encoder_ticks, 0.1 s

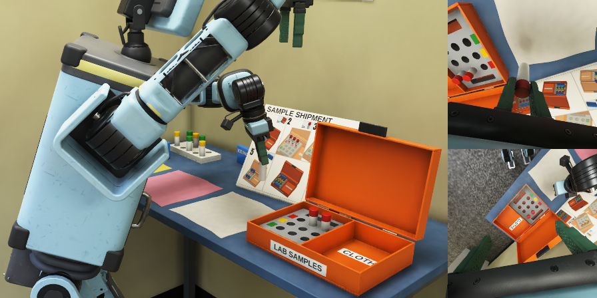R joints 153 9 -89 62 -53 115 -118, 430 -45 533, 0 0 -100, 0 100 0, 110. L joints 97 40 -73 126 73 -102 82, 424 154 182, 25 2 -97, -3 100 1, 24. Torso joints 465. Base. Camera 93 -1263 636, 15 95 -28, 99 -15 2
3786,2148,1037,2755,1448,3359,710,110,3157,2508,1215,3482,2882,892,2985,24,465,0,0,2048

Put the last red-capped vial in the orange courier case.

3786,2149,1037,2755,1448,3358,710,110,3163,2422,1202,3389,2860,907,2920,14,465,0,0,2048
